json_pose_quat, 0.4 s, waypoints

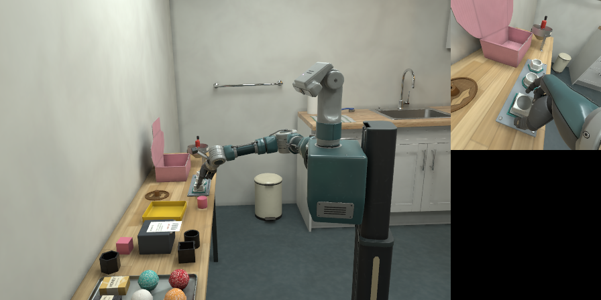R 629 -477 872, 44 8 -90, 20 -98 1, 42, tips 15 7 124, 14 85 125, 6 44 67, -10 41 59, -21 40 54. Base. Camera 109 1133 1501, 22 -94 -27, -97 -22 -4
{"arm": {"position": [0.629, -0.477, 0.872], "rotation": [0.016, -0.968, -0.102, -0.228], "gripper": 0.042, "thumb": [0.015, 0.007, 0.124], "index": [0.014, 0.085, 0.125], "middle": [0.006, 0.044, 0.067], "ring": [-0.010, 0.041, 0.059], "little": [-0.021, 0.040, 0.054]}, "base": [0.000, 0.000, 0.000]}

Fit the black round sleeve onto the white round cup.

{"arm": {"position": [0.579, -0.329, 0.903], "rotation": [0.040, -0.949, -0.167, -0.265], "gripper": 0.056, "thumb": [0.015, -0.002, 0.124], "index": [0.015, 0.096, 0.125], "middle": [0.006, 0.043, 0.074], "ring": [-0.010, 0.040, 0.066], "little": [-0.021, 0.039, 0.059]}}
